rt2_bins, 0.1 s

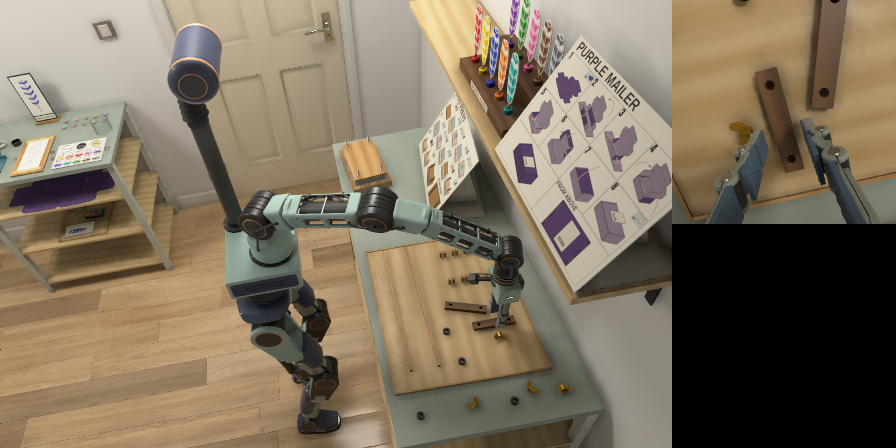R 643 -271 54, 0 -2 -100, 2 100 -2, 40. Base. Camera 222 -1045 1399, 0 68 -73, 98 -14 -12

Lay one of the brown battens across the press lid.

0 129 128 121 127 127 129 181 128 128 128
